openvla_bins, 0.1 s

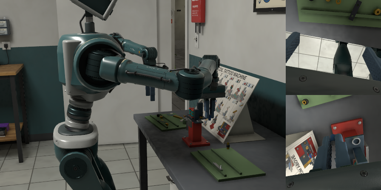R 264 80 1425, 2 98 20, -98 6 -20, 9. L 36 4 1770, 2 98 21, 17 21 -96, 110. Base. Camera 1379, -3 -98 -22

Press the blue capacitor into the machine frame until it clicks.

124 122 140 128 128 128 1 128 128 128 128 128 128 255 128 128 128
